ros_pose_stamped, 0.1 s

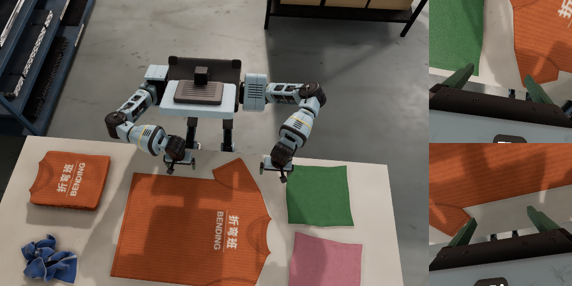R 493 -74 961, 0 0 -100, 0 -100 0, 110. L 502 357 989, 0 0 -100, 0 -100 0, 110. Base. Camera 1098 179 2418, -45 -7 -89, -9 100 -3
right_pose: {position: {x: 0.4927, y: -0.0743, z: 0.9607}, orientation: {x: 1.000, y: 0.000, z: 0.000, w: 0.000}}
right_gripper: {position: 0.1100}
left_pose: {position: {x: 0.5018, y: 0.3567, z: 0.9889}, orientation: {x: 1.000, y: 0.000, z: 0.000, w: 0.000}}
left_gripper: {position: 0.1100}
base: {forward: 0.0000, left: 0.0000, turn_left: 0.000}

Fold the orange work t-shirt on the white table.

right_pose: {position: {x: 0.4930, y: -0.0749, z: 0.9605}, orientation: {x: 1.000, y: 0.000, z: 0.000, w: 0.000}}
left_pose: {position: {x: 0.5021, y: 0.3561, z: 0.9889}, orientation: {x: 1.000, y: 0.000, z: 0.000, w: 0.000}}
base: {forward: 0.0025, left: 0.0112, turn_left: -0.005}
